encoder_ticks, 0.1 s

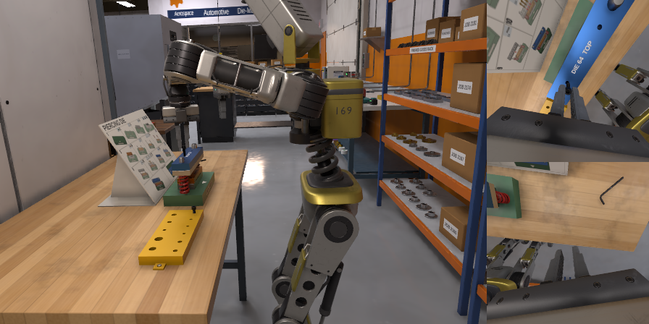R joints 123 85 -105 116 100 -104 12, 337 -385 1083, 0 0 -100, 34 -94 0, 18. L joints 110 13 -104 92 109 -81 1, 418 -3 1046, 0 0 -100, -97 -26 0, 12. Torso joints 445. Base. Camera 133 1147 1283, 8 -96 -25, -100 -7 -4
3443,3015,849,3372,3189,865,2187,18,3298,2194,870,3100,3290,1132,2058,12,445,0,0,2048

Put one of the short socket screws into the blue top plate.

3442,3015,848,3372,3189,865,2187,18,3295,2193,867,3099,3287,1132,2057,0,445,0,0,2048
